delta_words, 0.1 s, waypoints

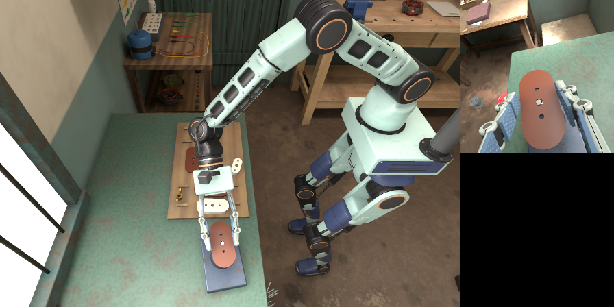R 2 680 293, 17 63 -76, -98 4 -18, 57. Base. Camera 814, 3 76 65, 100 -3 0

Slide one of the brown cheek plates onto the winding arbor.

R down 6 close 11 B500500500
